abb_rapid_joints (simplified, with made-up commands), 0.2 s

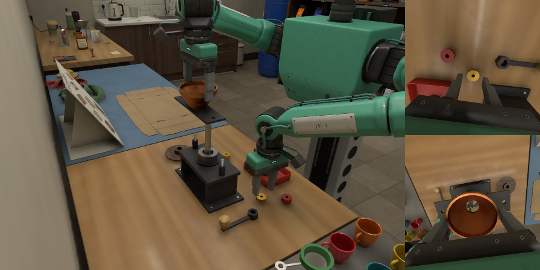R joints 110 13 -93 76 -71 96 -112, 627 1 316, -1 1 -100, -8 -100 0, 101. L joints 100 39 -116 114 88 -68 156, 512 165 46, 0 0 -100, 99 -13 0, 42. Torso joints 627. Base. Camera 1009 592 568, -49 -73 -48, -83 55 1
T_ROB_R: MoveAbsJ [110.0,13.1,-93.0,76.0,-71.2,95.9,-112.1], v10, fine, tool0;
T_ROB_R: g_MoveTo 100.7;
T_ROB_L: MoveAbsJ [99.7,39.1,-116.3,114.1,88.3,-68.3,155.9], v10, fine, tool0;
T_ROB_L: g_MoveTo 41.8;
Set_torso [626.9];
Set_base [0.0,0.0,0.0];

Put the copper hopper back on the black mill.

T_ROB_R: MoveAbsJ [110.2,12.8,-92.3,78.7,-70.6,95.7,-109.2], v150, fine, tool0;
T_ROB_R: g_MoveTo 90.6;
Set_base [0.0,-0.2,0.0];
